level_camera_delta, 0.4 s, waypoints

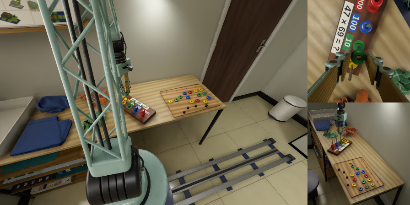R -210 530 668, 0 100 0, -46 0 -89, 39. Base. Head -108 44. Camera 727, 0 69 72, 100 0 0

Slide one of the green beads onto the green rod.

R500555501500500500461 B500500500
